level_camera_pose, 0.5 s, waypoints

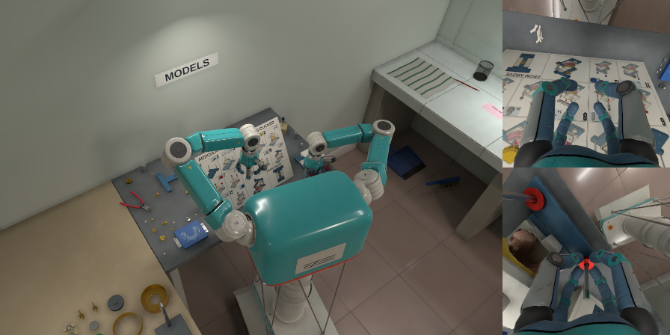R 297 1442 1175, 1 100 0, -75 1 -67, 17, tips 0 -15 123, 16 0 123, 0 15 123, -15 0 122. L 10 1296 1066, 0 100 0, -7 0 -100, 38, tips 0 26 123, 26 0 123, 0 -26 123, -26 0 123. Base. Camera 1474, 1 77 64, 100 -2 0
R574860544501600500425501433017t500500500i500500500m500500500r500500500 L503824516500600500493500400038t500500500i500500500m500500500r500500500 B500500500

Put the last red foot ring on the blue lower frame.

R574864544501600500425501433002t500505498i492500497m500492497r507500497 L503824516500600500493500400039i501500500
